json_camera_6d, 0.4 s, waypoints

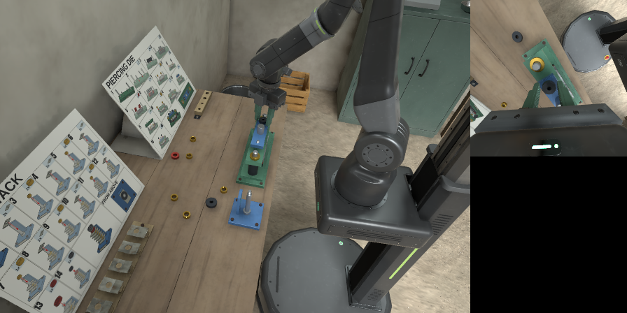R 92 -123 1055, -6 71 70, 77 48 -42, 35. Base. Camera 775, 6 -71 -70
{"arm": {"position": [0.092, -0.123, 1.055], "rotation": [0.638, -0.509, 0.578, 0.768, 0.480, -0.425], "gripper": 0.035}, "base": [0.000, 0.000, 0.000]}

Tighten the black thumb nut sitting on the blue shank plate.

{"arm": {"position": [0.093, -0.124, 1.055], "rotation": [-0.235, -0.692, 0.683, 0.970, -0.120, 0.212], "gripper": 0.035}, "base": [0.000, 0.000, 0.000]}
